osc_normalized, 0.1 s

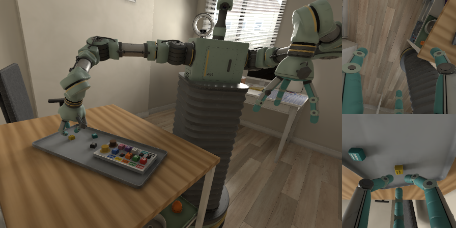R 246 -677 47, -34 -28 -90, 20 -96 22, 29, tips 0 -23 147, 19 11 147, -19 11 147. L 535 28 275, 0 0 -100, 0 -100 0, 142, tips 0 82 147, 71 -41 147, -71 -41 147. Base. Camera 986 -390 419, -92 17 -35, 15 98 10

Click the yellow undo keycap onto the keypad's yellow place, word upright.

[0.001, 0.000, -0.023, 0.000, 0.000, 0.000, 0.59, 0.000, 0.000, 0.000, 0.000, 0.000, 0.000, 0.000, 0.000, 0.000, 0.000, 0.000, 0.000, 0.000, 0.000, 0.000, -1.00, 0.000, 0.000, 0.000, 0.000, 0.000, 0.000, 0.000, 0.000, 0.000, 0.000, 0.000, 0.000]
